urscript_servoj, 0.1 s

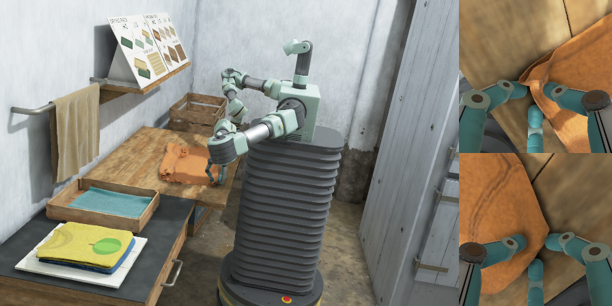R joints 95 28 -123 141 -144 85 85, 326 -125 817, 14 0 -99, -98 -16 -14, 26, tips 0 -21 147, 18 10 147, -18 11 147. L joints 69 52 -90 141 -149 109 63, 317 207 815, 4 0 -100, 99 16 4, 23, tips 0 18 147, 17 -10 147, -17 -10 147. Torso joints 329. Base. Camera 106 1920 1593, 9 -93 -35, -98 -14 11
servoj([1.6611, 0.4890, -2.1414, 2.4599, -2.5123, 1.4799, 1.4805]) # right
rq_move(208) # right
set_thumb([0.000, -0.021, 0.147]) # right
set_index([0.018, 0.010, 0.147]) # right
set_middle([-0.018, 0.011, 0.147]) # right
servoj([1.2011, 0.9013, -1.5643, 2.4656, -2.5964, 1.9107, 1.1043]) # left
rq_move(214) # left
set_thumb([0.000, 0.018, 0.147]) # left
set_index([0.017, -0.010, 0.147]) # left
set_middle([-0.017, -0.010, 0.147]) # left
set_torso([0.329])
set_base([0.000, 0.000, 0.0000])

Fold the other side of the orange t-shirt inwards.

servoj([1.6632, 0.4918, -2.1407, 2.4542, -2.5068, 1.4761, 1.4725]) # right
rq_move(225) # right
set_thumb([0.000, -0.016, 0.147]) # right
set_index([0.013, 0.007, 0.147]) # right
set_middle([-0.014, 0.008, 0.147]) # right
servoj([1.2007, 0.9006, -1.5625, 2.4523, -2.5903, 1.9044, 1.0952]) # left
rq_move(231) # left
set_thumb([0.000, 0.012, 0.147]) # left
set_index([0.013, -0.008, 0.147]) # left
set_middle([-0.012, -0.007, 0.147]) # left
